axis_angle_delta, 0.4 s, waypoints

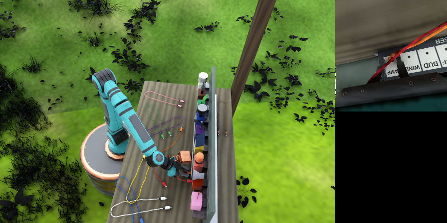R 649 -291 869, 83 10 -54, -12 99 0, 28. Base. Camera 662 -924 2198, -14 62 -77, 97 23 2

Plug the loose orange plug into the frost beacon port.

position: -1.0 0.0 0.7; rotation: -0.24 -0.96 -0.11 0.4
base: 0.0 0.0 0.0
